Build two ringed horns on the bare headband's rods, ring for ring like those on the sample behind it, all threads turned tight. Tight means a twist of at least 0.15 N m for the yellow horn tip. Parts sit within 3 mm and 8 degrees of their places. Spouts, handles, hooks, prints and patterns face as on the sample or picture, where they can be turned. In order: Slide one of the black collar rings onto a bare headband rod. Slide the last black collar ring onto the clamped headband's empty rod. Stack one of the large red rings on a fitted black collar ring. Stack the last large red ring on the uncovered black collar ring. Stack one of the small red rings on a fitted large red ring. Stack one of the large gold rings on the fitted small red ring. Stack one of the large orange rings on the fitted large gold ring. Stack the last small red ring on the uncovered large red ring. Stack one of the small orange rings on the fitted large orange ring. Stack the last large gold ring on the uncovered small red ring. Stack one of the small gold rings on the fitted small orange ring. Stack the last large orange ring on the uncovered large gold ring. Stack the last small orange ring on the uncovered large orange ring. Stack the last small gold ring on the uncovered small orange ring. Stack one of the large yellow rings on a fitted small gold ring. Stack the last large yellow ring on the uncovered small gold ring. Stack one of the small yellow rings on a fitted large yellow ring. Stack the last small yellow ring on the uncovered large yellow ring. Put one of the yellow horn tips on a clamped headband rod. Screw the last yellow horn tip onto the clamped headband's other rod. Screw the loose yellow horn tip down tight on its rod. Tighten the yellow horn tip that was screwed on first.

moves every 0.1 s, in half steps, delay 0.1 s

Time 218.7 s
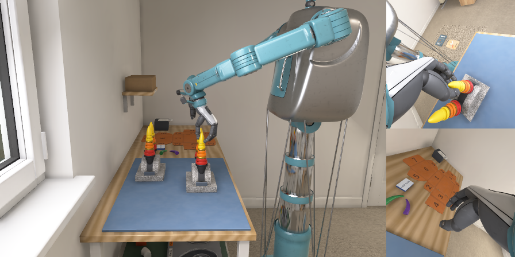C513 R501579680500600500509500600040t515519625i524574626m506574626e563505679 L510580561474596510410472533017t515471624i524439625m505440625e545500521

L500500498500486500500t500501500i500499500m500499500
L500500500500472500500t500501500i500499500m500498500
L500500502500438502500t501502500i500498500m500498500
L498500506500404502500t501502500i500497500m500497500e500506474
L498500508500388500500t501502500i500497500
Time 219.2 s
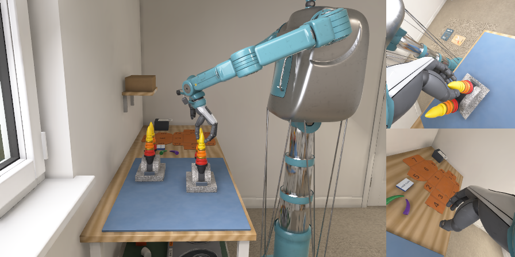C513 R501579680500600500509500600040t515519625i524574626m506574626e563505679 L510580561472596503405472511021t514474624i524437625m505438625e546500520

L496500506502384500500t500501500m500498500
L496500506502384500500t500499500e505508442
L496500504500384500500i500499500m500497500
L496500504500384498500i500499500m501497500
L496500502502384498500i500499500e509500442
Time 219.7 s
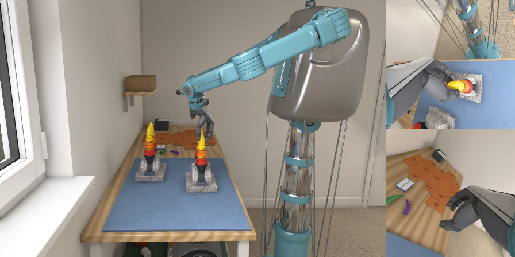C513 R501579680500600500509500600040t515519625i524574626m506574626e563504679 L510580561482596478441472424025t515474624i524434625m505435625e546502508

L494500500502384500500
L494500500500386500500
L496500500500388498500e516516464
L496500498502388500500
L496500496502386500500
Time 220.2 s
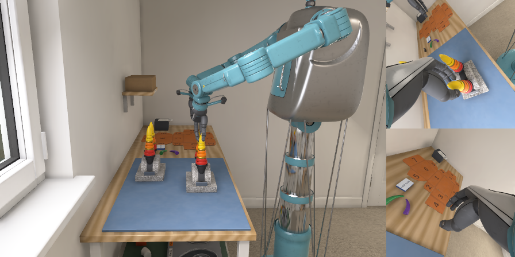C513 R501579680500600500509500600040t515519625i524574626m506574626e563505679 L509580561509596474534472410026t515474624i524433625m506432625e549503496

L494500494500384500500
L496500494500384500500
L498500494500384500500
L500500496500382500500e510526530
L500502494500382500500
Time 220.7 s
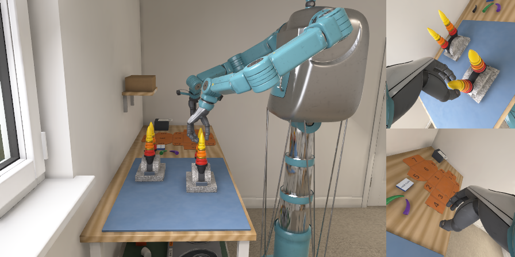C513 R501579680500600500509500600040t515519625i524574626m506574626e563505679 L509579561527596495594472482026t515474624i524433625m506432625e553510495

L502500494500382500500
L504502494500382500500e501518550
L504500496498384500500
L504500498498384500500
L508500498500384500500e507516560
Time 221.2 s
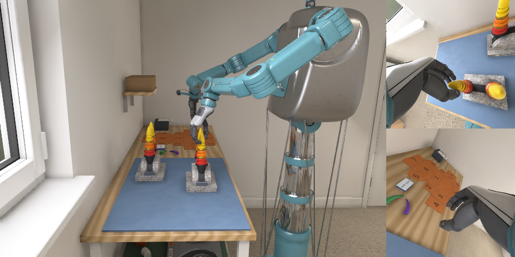C513 R501579680500600500509500600040t515519625i524574626m506574626e563505679 L509579560517596522562472573026t515474624i524433625m506432625e555516506

L508500500500384500500e505508556
L506500500500394500500
L506502500498406500500
L504502500498440500500
L502500502500474500500
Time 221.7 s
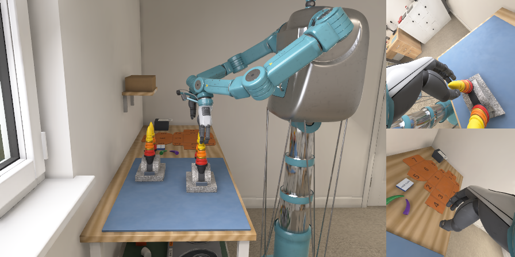C513 R501579680500600500509500600040t515519625i524574626m506574626e563505679 L510580560492596527474472592026t515474624i524433625m506432625e557519520

hold
hold
L498500500500502500500
hold
L500500500t500496500i500504500m500505500
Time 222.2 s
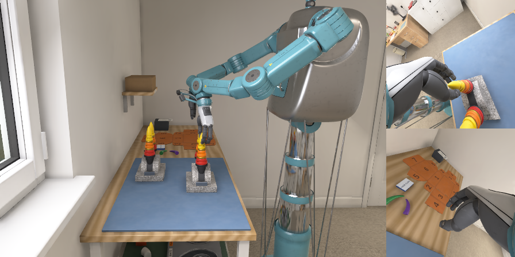C513 R501579680500600500509500600040t515519625i524574626m506574626e563504679 L510580560489596526464472589026t515474624i524433625m506432625e557519522

L500500500500502500500t500495500
Li500505500m500505500
Lt500501500i499505500m500505500
L500500498500506500500i499500500m500506500
L500500498500518500500t501494499i499502500m500502499
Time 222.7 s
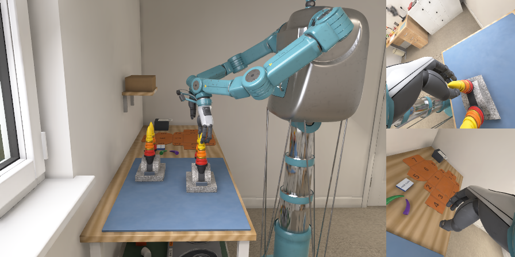C513 R501579680500600500509500600040t515519625i524574626m506574626e563504679 L510580560490596526465472589020t515473625i524438626m506438626e557518522

L498500500500540500500t501486497i499504499m500503498
L494500500500574500500t501484496i499505498m500503497
L492500500500602500500t500488497e491490450
L492500500500616500500t500488497i499507498m500506498e489486440
L492500500500618500500e489482438
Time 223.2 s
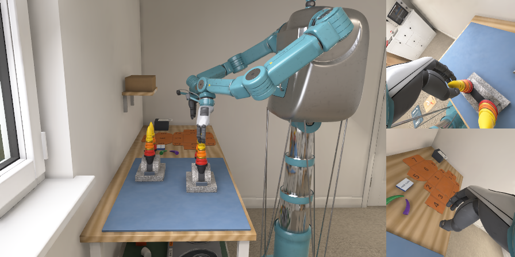C513 R501579680500600500509500600040t515519625i524574626m506574626e563505679 L510580560506596527522472594018t515471624i523437625m506438625e556518515

L494500502502616500500t500486496e491480440
L494500506502616500500t500487496
L496500506500616500500t500488497
L498500508500618500500e491472454
L500500508500618500500e489468458
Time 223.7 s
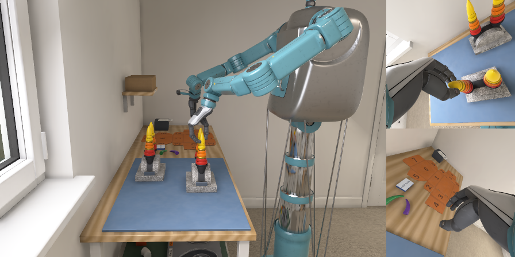C513 R501579680500600500509500600040t515519625i524574626m506574626e562504679 L509580561526596508592473528018t515471624i524437626m507438626e554513501

L502500508502616498500e490470468
L504500508502616498500e490472478
L504502506502616500500t501486496m499507497e488474490
L506502506500614500500t501485496i499508498m499508497
L508500504500612500500t501483495i499509497m499508496
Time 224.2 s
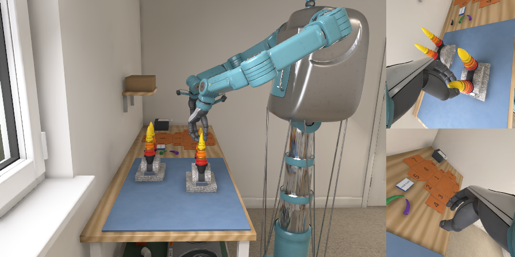C513 R501579680500600500509500600040t515519625i524574626m506574626e563504679 L509580561520596482570473434018t515471624i524437626m506438626e551505494

L508500502500612500500
L508500502500614500500t501484495m500509496
L508500500498614500500t501486496i499508498m500507497
L508500498498616500500t501485496m500508497
L508500498500618500500t501486496
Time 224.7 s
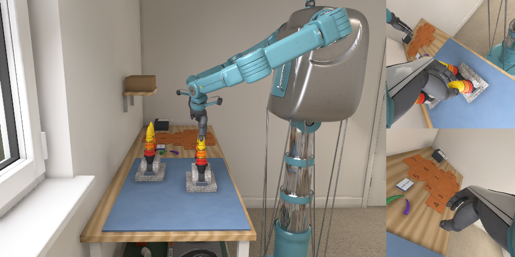C513 R501579680500600500509500600040t515519625i524574626m506574626e563504679 L509580562494596473482472405017t514470624i524437626m506438625e548503500

L508500496500620500500t501489497i499507498m500507498
L506500494500618500500i499506498e489488562
L504500494498618500500t502487497m500506497
L502500492498618502500t502485496i499507498m500507497
L502500492500614502500t502487496i499506498m500506497
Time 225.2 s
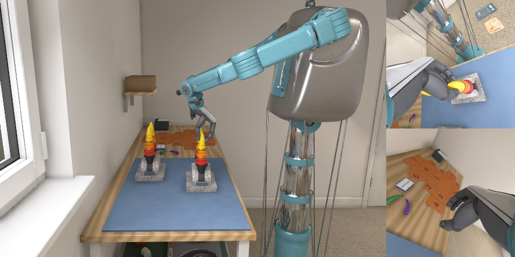C513 R501579680500600500509500600040t515519625i524574626m506574626e563504679 L510580561474596491409473469017t514471625i524438625m506439626e546501515

L500500492500604500500t501488497m500505498
L500500494500586500500
L500500496500550502500t502487497e494490506
L500500498500518502500
Lt501487497
